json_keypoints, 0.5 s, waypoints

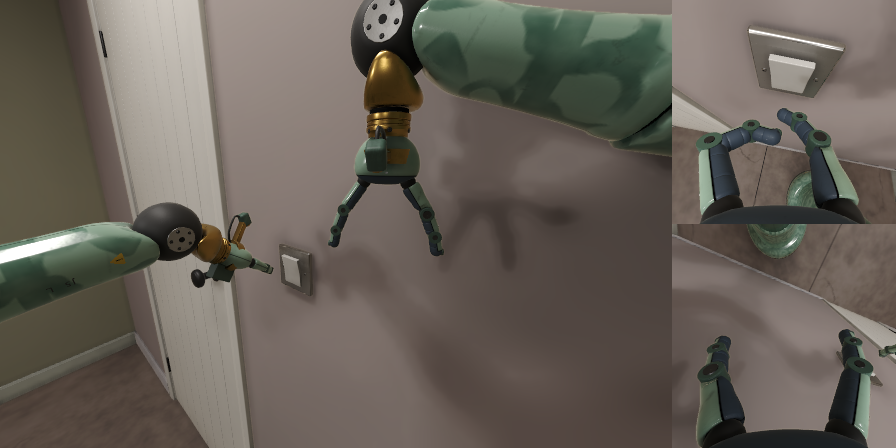R 356 38 1272, 0 0 -100, 0 100 0, 83, tips 0 -49 96, 0 49 97. L 473 239 1167, 77 -24 -59, -28 -96 2, 0, tips 0 0 97, 0 -7 72. Camera 121 25 1350, 94 24 -25, 25 -97 0
{"right": {"points": [356.7, 38.7, 1391.9, 356.4, -13.2, 1272.0, 356.4, 90.0, 1271.7], "thumb": [0.0, -49.5, 96.5], "index": [0.0, 49.0, 96.9]}, "left": {"points": [381.0, 267.4, 1238.2, 470.4, 228.9, 1167.2, 476.0, 248.1, 1166.7], "thumb": [0.0, -0.2, 96.8], "index": [0.0, -7.0, 71.9]}}

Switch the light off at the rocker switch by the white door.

{"right": {"points": [356.3, 38.9, 1391.7, 356.2, -12.9, 1271.8, 356.2, 90.3, 1271.7]}, "left": {"points": [401.1, 260.9, 1211.4, 499.3, 215.6, 1158.4, 505.9, 234.4, 1158.4], "index": [0.0, -6.9, 71.9]}}
